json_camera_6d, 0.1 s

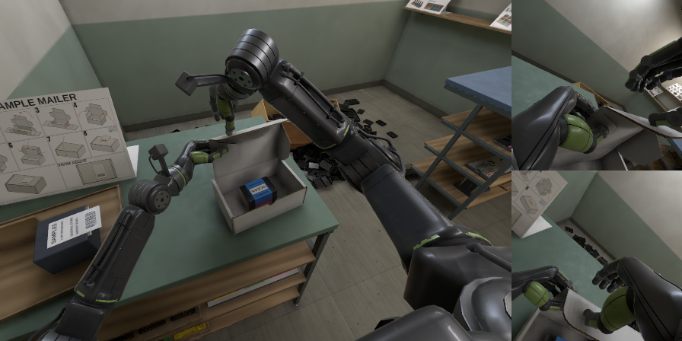R -76 -115 546, -5 62 78, -45 -71 54, 44, tips 15 19 124, 21 78 126, 4 78 125, -13 79 121, -27 80 109. L -90 -56 613, 89 -16 44, 42 66 -62, 2, tips 21 -39 123, 20 -56 125, 5 -57 126, -12 -59 120, -27 -56 109. Base. Head -20 45. Camera 1431, 0 -71 -71
{"right": {"position": [-0.076, -0.115, 0.546], "rotation": [-0.890, 0.326, -0.320, -0.454, -0.710, 0.538], "gripper": 0.044, "thumb": [0.015, 0.019, 0.124], "index": [0.021, 0.078, 0.126], "middle": [0.004, 0.078, 0.125], "ring": [-0.013, 0.079, 0.121], "little": [-0.027, 0.080, 0.109]}, "left": {"position": [-0.090, -0.056, 0.613], "rotation": [0.192, -0.735, -0.650, 0.423, 0.660, -0.621], "gripper": 0.002, "thumb": [0.021, -0.039, 0.123], "index": [0.020, -0.056, 0.125], "middle": [0.005, -0.057, 0.126], "ring": [-0.012, -0.059, 0.120], "little": [-0.027, -0.056, 0.109]}, "base": [0.000, 0.000, 0.000], "head": [-0.348, 0.786]}

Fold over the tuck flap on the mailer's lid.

{"right": {"position": [-0.074, -0.094, 0.563], "rotation": [-0.886, 0.331, -0.326, -0.462, -0.695, 0.551], "gripper": 0.052, "thumb": [0.015, 0.010, 0.125], "index": [0.021, 0.078, 0.126], "middle": [0.004, 0.078, 0.126], "ring": [-0.013, 0.079, 0.121], "little": [-0.028, 0.080, 0.109]}, "left": {"position": [-0.089, -0.046, 0.626], "rotation": [0.200, -0.756, -0.623, 0.425, 0.640, -0.641], "gripper": 0.000, "thumb": [0.019, -0.067, 0.109], "index": [0.020, -0.040, 0.118], "middle": [0.005, -0.046, 0.121], "ring": [-0.012, -0.059, 0.120], "little": [-0.027, -0.055, 0.109]}, "base": [0.000, 0.000, 0.000], "head": [-0.345, 0.786]}
